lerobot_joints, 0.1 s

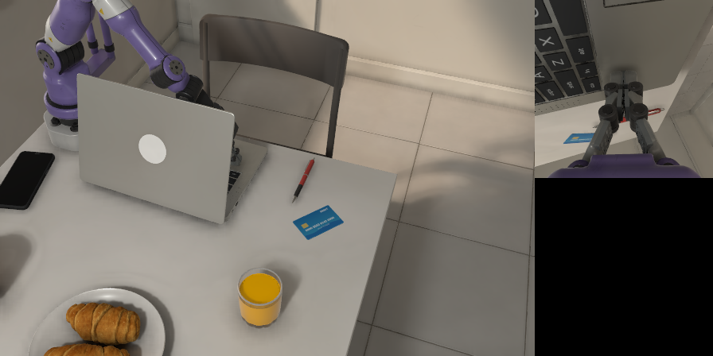R joints 12 30 110 -19 24 -1, 374 -1 30, 30 24 -92, -1 97 25, 0. Camera 734 -826 866, -23 67 -71, 94 34 1
{"j1.pos": 12.3, "j2.pos": 30.0, "j3.pos": 109.7, "j4.pos": -18.9, "j5.pos": 24.4, "j6.pos": -0.5, "grip.pos": 0}

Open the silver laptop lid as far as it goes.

{"j1.pos": 11.0, "j2.pos": 26.9, "j3.pos": 118.5, "j4.pos": -19.3, "j5.pos": 10.9, "j6.pos": 1.7, "grip.pos": 0}
